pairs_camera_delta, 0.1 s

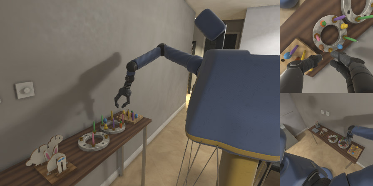R -171 110 1365, -34 87 35, -92 -23 -33, 23, tips 0 -24 177, 15 22 178, -15 21 178. Base. Camera 659, 3 -96 -26

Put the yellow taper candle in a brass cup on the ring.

position x=+33 y=+1 z=+39 rotation rx=-0.1 ry=+1.9 rz=+0.5 thumb thumb_x=+0 thumb_y=+0 thumb_z=+0 index index_x=+0 index_y=+0 index_z=+0 middle middle_x=+0 middle_y=+0 middle_z=+0 | base forward=+0 left=+0 turn_left=+0.0
